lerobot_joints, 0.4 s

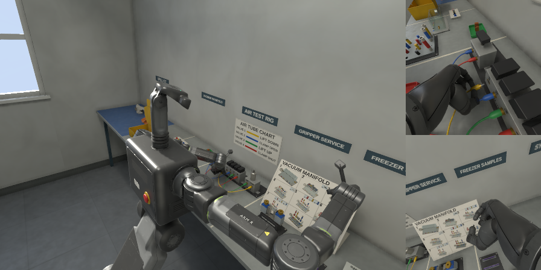R joints 91 88 -85 96 103 -37 49, 514 -445 370, 39 67 -64, 87 -49 1, 8, tips 17 31 106, 18 64 108, 6 43 74, -10 41 66, -21 39 59. L joints 56 32 -78 77 26 -85 152, 575 260 32, 45 -13 -88, 0 -99 15, 0, tips 18 -35 106, 19 -56 108, 7 -46 62, -10 -44 56, -22 -42 50. Torso joints 366. Base. Camera -345 -702 924, 55 72 -41, 80 -60 3
{"right_j1.pos": 91.3, "right_j2.pos": 88.1, "right_j3.pos": -84.6, "right_j4.pos": 95.6, "right_j5.pos": 102.5, "right_j6.pos": -37.4, "right_j7.pos": 49.4, "right_grip.pos": 8, "right_thumb_x.pos": 17.2, "right_thumb_y.pos": 31.0, "right_thumb_z.pos": 106.2, "right_index_x.pos": 17.7, "right_index_y.pos": 63.6, "right_index_z.pos": 108.1, "right_middle_x.pos": 6.3, "right_middle_y.pos": 43.4, "right_middle_z.pos": 73.8, "right_ring_x.pos": -9.7, "right_ring_y.pos": 40.7, "right_ring_z.pos": 66.4, "right_little_x.pos": -21.0, "right_little_y.pos": 39.5, "right_little_z.pos": 59.4, "left_j1.pos": 56.1, "left_j2.pos": 31.6, "left_j3.pos": -77.8, "left_j4.pos": 76.8, "left_j5.pos": 26.1, "left_j6.pos": -85.2, "left_j7.pos": 151.8, "left_grip.pos": 0, "left_thumb_x.pos": 18.1, "left_thumb_y.pos": -35.4, "left_thumb_z.pos": 106.2, "left_index_x.pos": 19.0, "left_index_y.pos": -55.8, "left_index_z.pos": 108.4, "left_middle_x.pos": 6.5, "left_middle_y.pos": -45.8, "left_middle_z.pos": 61.8, "left_ring_x.pos": -10.4, "left_ring_y.pos": -43.8, "left_ring_z.pos": 55.5, "left_little_x.pos": -22.1, "left_little_y.pos": -42.1, "left_little_z.pos": 50.5, "t1.pos": 365.7, "forward.pos": 0.0, "left.pos": 0.0, "turn_left.pos": 0.0}

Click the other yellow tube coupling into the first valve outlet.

{"right_j1.pos": 91.3, "right_j2.pos": 88.1, "right_j3.pos": -84.6, "right_j4.pos": 95.6, "right_j5.pos": 102.5, "right_j6.pos": -37.4, "right_j7.pos": 49.4, "right_grip.pos": 8, "right_thumb_x.pos": 17.3, "right_thumb_y.pos": 30.9, "right_thumb_z.pos": 106.2, "right_index_x.pos": 17.6, "right_index_y.pos": 64.1, "right_index_z.pos": 107.9, "right_middle_x.pos": 6.3, "right_middle_y.pos": 43.2, "right_middle_z.pos": 73.5, "right_ring_x.pos": -9.7, "right_ring_y.pos": 40.7, "right_ring_z.pos": 66.4, "right_little_x.pos": -20.8, "right_little_y.pos": 39.5, "right_little_z.pos": 59.5, "left_j1.pos": 57.0, "left_j2.pos": 30.4, "left_j3.pos": -77.1, "left_j4.pos": 74.0, "left_j5.pos": 28.1, "left_j6.pos": -85.5, "left_j7.pos": 149.4, "left_grip.pos": 0, "left_thumb_x.pos": 19.4, "left_thumb_y.pos": -50.1, "left_thumb_z.pos": 97.9, "left_index_x.pos": 21.5, "left_index_y.pos": -40.9, "left_index_z.pos": 99.0, "left_middle_x.pos": 6.5, "left_middle_y.pos": -45.7, "left_middle_z.pos": 61.9, "left_ring_x.pos": -10.5, "left_ring_y.pos": -43.9, "left_ring_z.pos": 55.4, "left_little_x.pos": -21.6, "left_little_y.pos": -41.9, "left_little_z.pos": 49.7, "t1.pos": 365.7, "forward.pos": 0.0, "left.pos": 0.2, "turn_left.pos": 0.0}
